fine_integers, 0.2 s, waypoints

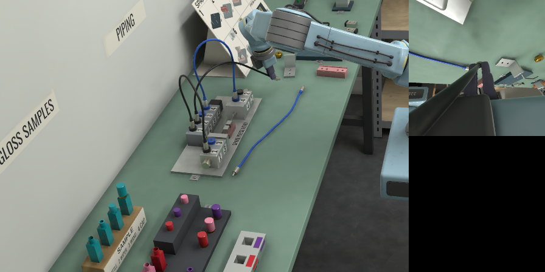R 559 -180 877, -8 -26 -96, 68 -72 14, 8. Base. Camera -4 1584 1901, 35 -76 -55, -93 -33 -15
55906,-18007,87660,27161,10595,-2564,819,0,0,0

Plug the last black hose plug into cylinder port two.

57046,-16678,88764,28061,9241,-781,0,-3,40,1
